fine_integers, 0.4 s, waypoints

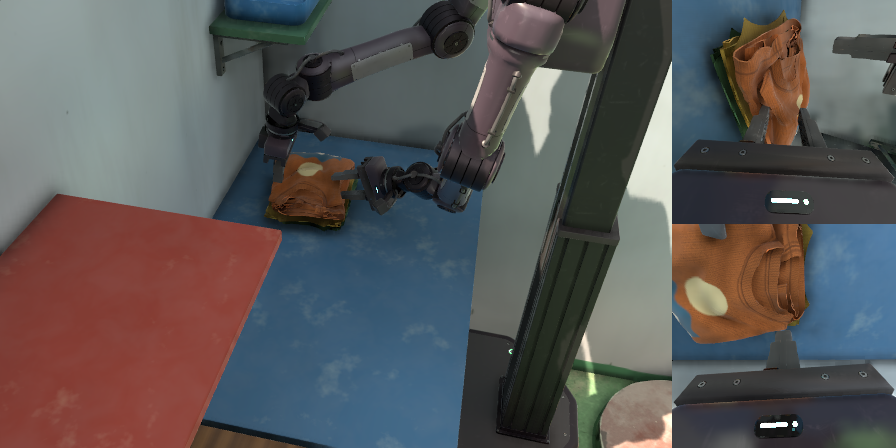R 529 -2 117, 11 -5 -99, -6 100 -5, 0. L 402 -62 73, 89 -22 -39, 38 -9 92, 38. Base. Camera 136 1156 987, 17 -75 -64, -97 -24 2
52941,-214,11703,-923,30306,-739,0,40237,-6198,7341,16326,12814,8457,3800,0,0,0

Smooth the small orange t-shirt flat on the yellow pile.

52948,-213,11700,-924,30308,-743,33,41223,-6125,7225,16323,12812,8460,3800,13,-6,0
